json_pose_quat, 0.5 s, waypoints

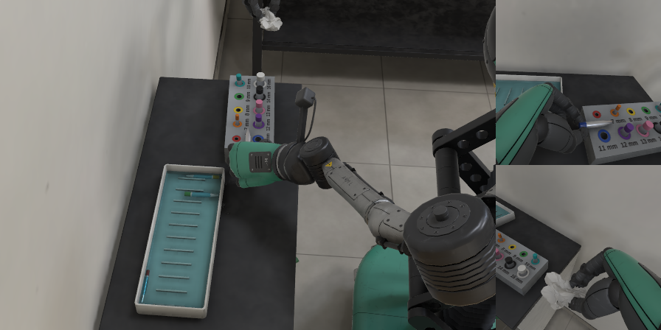R 506 -243 119, -9 36 -93, 96 26 1, 8, tips 10 29 125, 24 52 126, 9 52 128, -10 43 56, -22 42 51. L 495 72 51, 15 -70 -70, -98 -21 0, 0, tips 15 -36 124, 16 -57 125, 6 -44 64, -10 -41 57, -21 -40 52. Base. Camera 385 897 960, 9 -65 -75, -99 -13 0
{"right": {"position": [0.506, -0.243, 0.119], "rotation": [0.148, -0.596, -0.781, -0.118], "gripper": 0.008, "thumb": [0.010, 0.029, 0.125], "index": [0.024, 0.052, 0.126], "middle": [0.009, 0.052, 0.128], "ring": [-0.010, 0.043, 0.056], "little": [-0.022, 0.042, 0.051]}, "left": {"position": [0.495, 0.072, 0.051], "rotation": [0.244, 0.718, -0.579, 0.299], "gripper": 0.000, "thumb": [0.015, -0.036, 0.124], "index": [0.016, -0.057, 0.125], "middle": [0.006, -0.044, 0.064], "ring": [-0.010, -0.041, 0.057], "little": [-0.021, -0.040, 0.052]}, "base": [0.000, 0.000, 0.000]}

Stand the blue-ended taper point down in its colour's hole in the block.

{"right": {"gripper": 0.000, "thumb": [0.016, 0.050, 0.120], "index": [0.022, 0.044, 0.122], "middle": [0.006, 0.040, 0.122], "ring": [-0.010, 0.043, 0.055]}, "left": {"position": [0.494, 0.072, 0.067], "rotation": [0.241, 0.720, -0.580, 0.295], "thumb": [0.017, -0.051, 0.118], "index": [0.019, -0.040, 0.119], "middle": [0.006, -0.045, 0.062], "ring": [-0.010, -0.044, 0.055], "little": [-0.022, -0.042, 0.051]}}
